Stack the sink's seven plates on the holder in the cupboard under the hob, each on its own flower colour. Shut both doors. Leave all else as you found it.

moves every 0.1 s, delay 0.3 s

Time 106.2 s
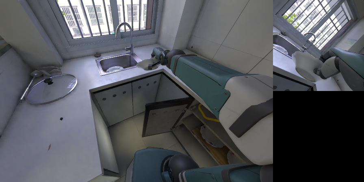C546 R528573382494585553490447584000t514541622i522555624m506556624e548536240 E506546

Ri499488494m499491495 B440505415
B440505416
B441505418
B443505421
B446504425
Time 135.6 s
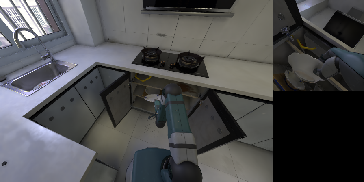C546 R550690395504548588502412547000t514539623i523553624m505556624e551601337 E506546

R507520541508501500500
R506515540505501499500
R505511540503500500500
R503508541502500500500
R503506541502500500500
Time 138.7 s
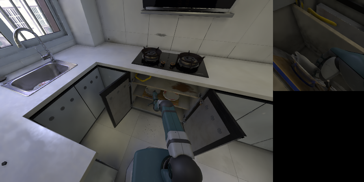C546 R556715444506557582504418557011t514532624i522557624m506558623e553632339 E506546

R498494479499500500500t500502500
R498488472t500500501i500502501m500502501
R498483464499500501500t500499501i501504502m500503502
R498480461t500498501i501504502m500503502
R499477461498500500500i501503501m500503501
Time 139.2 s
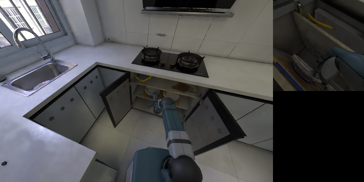C546 R555713434506557582504418557011t515532623i522557624m506559623e553623339 E506546

R500472463497500500500i501502500
R502466464497501500500
R503461464496501500500
R504458464495501500500
R504456465495501500500
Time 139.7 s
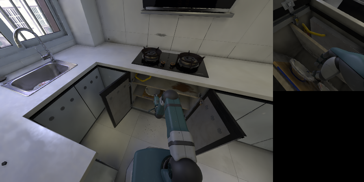C546 R555701414506560580505420560017t515530625i523562625m506563625e553603338 E506546

R505454467495502501500
R505453469495502501500
R505452471495502500500
R505451474495502500500
R505448477496502501500
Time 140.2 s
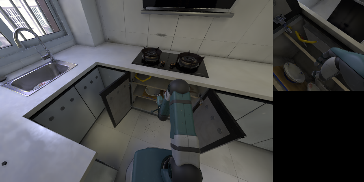C546 R557678396507566574507425566018t515530625i524563625m506563625e554574326 E506546

R506447480496502501500
R507446484496502500500
R507445488495502500500
R507444492495502500500
R507444495496502501500
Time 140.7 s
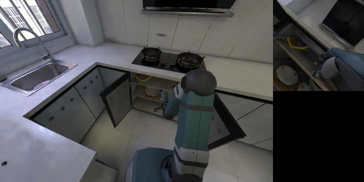C546 R559652383508572569509431572018t515530625i524563625m506563625e552547298 E506546

R507444496497502501500
R508444497497502501500
R508443497496502500500
R508444497496502500500
R506456497497501500500
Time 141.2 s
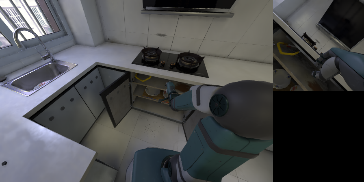C546 R563623379510577563513436576018t515530625i524563625m506563625e548535262 E506546

R503478499
hold
hold
R501500500
B502500502
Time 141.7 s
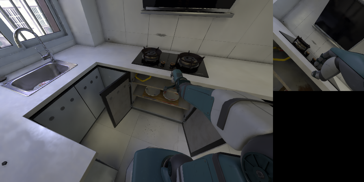C546 R566603378511580559514440579018t515530625i524563625m506563625e546535248 E506546

B506500508
B513500518
B520501528
R499501501 B527501537
B533501544
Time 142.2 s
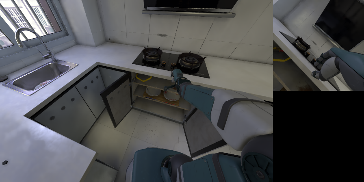C546 R566603378511580559514440578018t515530625i524563625m506563625e546535248 E506546

B539502552
B545502561
R499500500 B549503567
B553503572
B556504578
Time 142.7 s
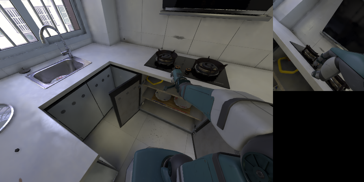C546 R565603378511580559514440578018t515530625i524563625m506563625e546535248 E506546

B559504581
B560505583
B561505584
B561505584
B561505581
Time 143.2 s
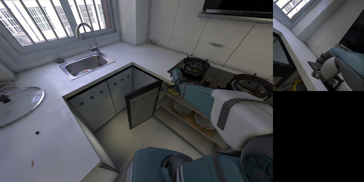C546 R565603378511580559514440579018t515530625i524563625m506563625e545535248 E506546

B559505580
B556505577
B553504572
B549504565
B545503559
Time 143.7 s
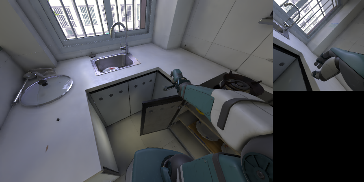C546 R565603378511580559514440579018t515530625i524563625m506563625e545535248 E506546

B539503552
B533502544
B527502537
R501499499 B521501527
B514501517
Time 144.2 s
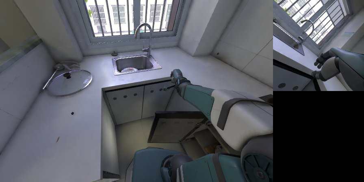C546 R565603378511580559514440579018t515530625i524563625m506563625e546535247 E506546

B506501508
hold
hold
hold
hold
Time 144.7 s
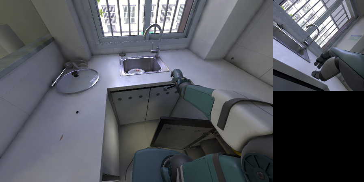C546 R566603378511580559514440579018t515530625i524563625m506563625e546535248 E506546

R501500500
hold
hold
R489499520496497501500t500498500i500502500m500502500 B500500500
R477498539492493501500t500486500i500514500m500514500
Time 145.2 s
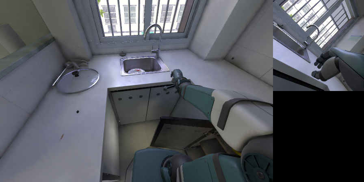C546 R566603378511580559514440579018t515530625i524563625m506563625e546535248 E506546

R469499548489492501500i500514500
R466497546489492501500
R463497545490492501500
R461498544490492501500
R459498542490492501500
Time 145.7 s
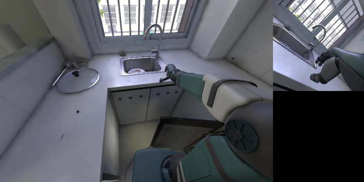C546 R555602395504587548507451587044t515518625i524576625m506576625e547535263 E506546

R457499541490492500500
R456500539490492500500
R455501537490493500500
R454504536490493500500
R453508535489493499500
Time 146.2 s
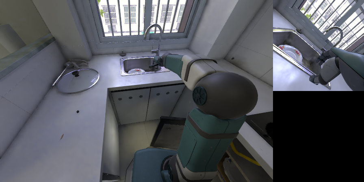C546 R534602416499595531494469595046t515517625i524577625m506577625e545541286 E506546

R456516534488494498500
R461524531487495498500
R469533524487496498500
R478538517488497498500
R488539509490499498500
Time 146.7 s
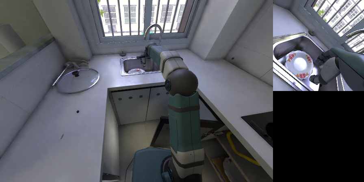C546 R512609433499600509483491598046t515517625i524577625m506577625e537559313 E506546

R495538503493500499500
R498535498495500499500
R500533496495500499500
R500522497
hold
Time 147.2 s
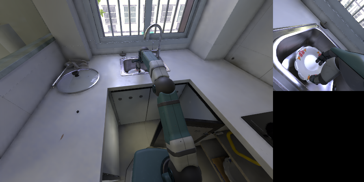C546 R506629436502600492480509598046t515517625i524577625m506577625e532577326 E506546

R500499500
hold
hold
hold
hold
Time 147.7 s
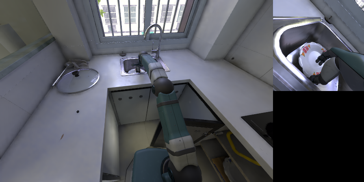C546 R506634436502599489481511597046t515517625i524577625m506577625e532578327 E506546

hold
R501508499499500500500
R502517499498500499500
R502520499
R501517500499500500500
R501514500499500500500
R501514500
